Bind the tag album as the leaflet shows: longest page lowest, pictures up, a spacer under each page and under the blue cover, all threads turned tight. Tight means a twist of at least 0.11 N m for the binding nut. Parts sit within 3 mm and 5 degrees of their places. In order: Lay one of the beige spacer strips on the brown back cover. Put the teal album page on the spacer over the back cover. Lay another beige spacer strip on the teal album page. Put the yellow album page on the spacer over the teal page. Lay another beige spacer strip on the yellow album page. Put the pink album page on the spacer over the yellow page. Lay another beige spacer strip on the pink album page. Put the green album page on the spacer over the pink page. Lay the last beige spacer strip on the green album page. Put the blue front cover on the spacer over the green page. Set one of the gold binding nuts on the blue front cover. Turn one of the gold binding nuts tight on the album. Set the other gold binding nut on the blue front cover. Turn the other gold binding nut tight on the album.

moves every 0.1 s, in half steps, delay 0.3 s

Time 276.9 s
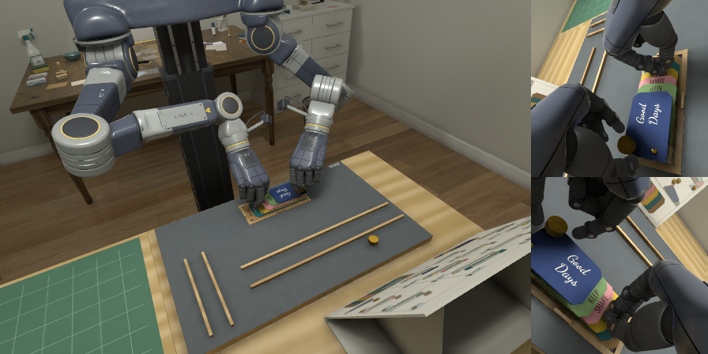C538 R488630391491599495556501417000t515541624i523548625m506549625r490543558l478540553e415569369 L517625399500600499547501588017t516476625i515432625m506457574r490459566l479461559e554605488

Li500505500
L499498498500502500500t501493498i501505498
L500500500500508500500t502480494i503516494m500500498r500500498l500499498
L498500501500516500500t503469488i505526488m500500497r500500497l501500497
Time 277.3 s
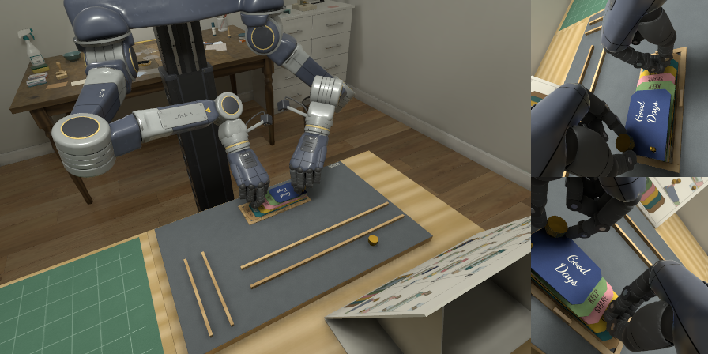C538 R488630391491599495556501417000t515541624i523548625m506549625r490543558l478540553e415569369 L518625399501600500547499589009t515471625i515437626m506457574r490459566l479461559e554605488

L498498501500526500500t503467486i505529486m500500497l501500497
L497498499501534502500m500500497r500500497l501499498
L496498500501536502500i506530486m500500497r500500497l500500498e516478484
L497498502500534500500m500500497l500500498
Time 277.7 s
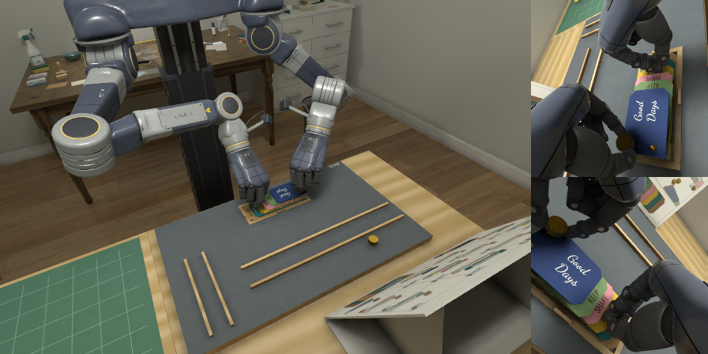C538 R488630391491599495556501417000t515541624i523548625m506549625r490543558l478540553e415569369 L518625399501600500552499585006t516469624i516439625m506457573r490459564l479461558e554604487

L497498502500522500500m500500497r500500497l500500498
hold
Lt499469486m500500497r500499497l500499498
L498498501500500500500
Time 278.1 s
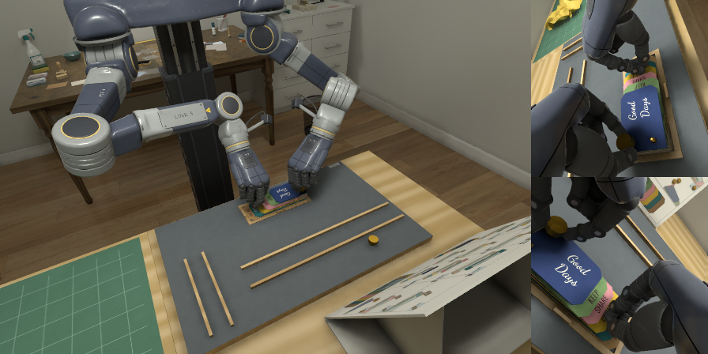C538 R488630391491599495556501417000t515541624i523548625m506549625r490543558l478540553e415569369 L518625399501600501572499570005t518468624i515439625m506456569r490460561l479461555e557600484

L498498501500502500500m500500497l500499498
L496498500500510500500m500499498r499499499
L496496500498516501500
L496496500498512501500
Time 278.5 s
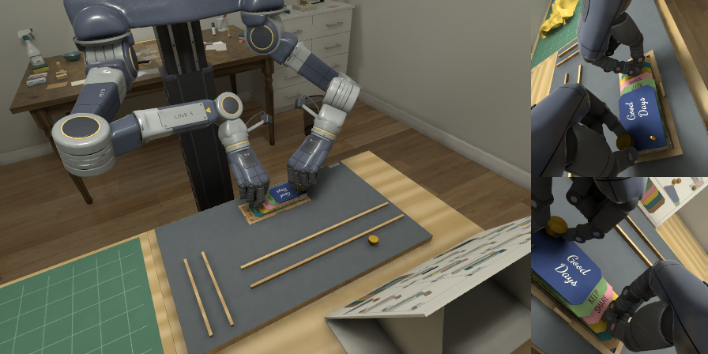C538 R488630391491599495556501417000t515541624i523548625m506549625r490543558l478540553e415569369 L518625399500600501574499567005t518468624i515439625m507456566r490459558l479460552e557600483

Lt498469486m500499499r500499499l500499500
hold
hold
L496496500500510500500
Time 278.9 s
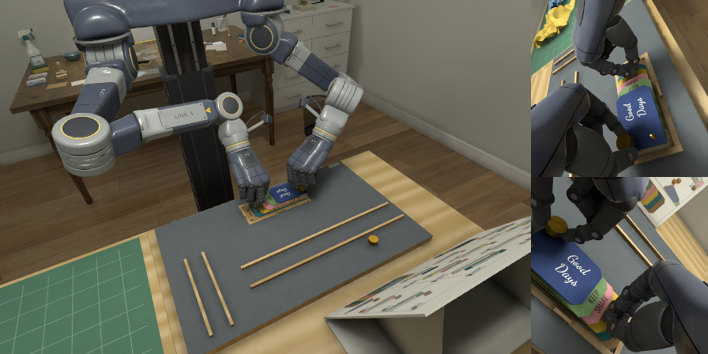C538 R488630391491599495556501417000t515540624i523548625m506549625r490543558l478540553e415569369 L518625399500600500579500561006t519468624i515439625m507455564r490458557l478459551e558599482

L496496500502518499500t497469486i506530485
L496496500502514499500
hold
hold
